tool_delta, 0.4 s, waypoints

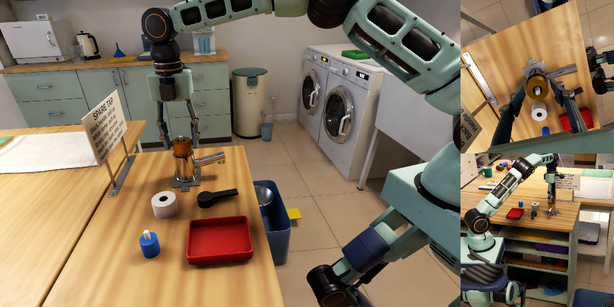R -147 301 598, 1 100 -1, 100 -1 -2, 65. Base. Camera 1206, -2 50 86, 100 4 0

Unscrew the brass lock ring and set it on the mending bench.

R500500500500500600500 B500500500
